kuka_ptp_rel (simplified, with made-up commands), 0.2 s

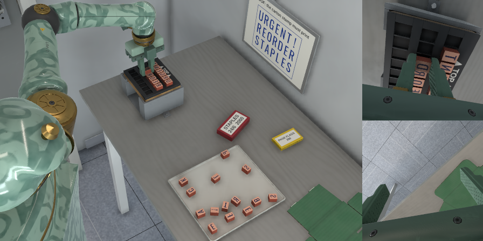R joints 122 48 -101 107 -110 112 -159, 467 -227 263, 0 0 -100, 0 100 0, 110. L joints 82 111 -90 87 123 -88 -57, 238 689 111, 1 0 -100, 84 55 1, 21. Torso joints 290. Base. Camera 365 -373 1066, -1 66 -75, 100 2 0

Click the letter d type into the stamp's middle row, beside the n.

L: PTP_REL {A1 0.03, A2 -0.23, A3 -1.11, A4 -0.16, A5 -0.46, A6 1.37, A7 -0.62}
L: GRIP(0.0)
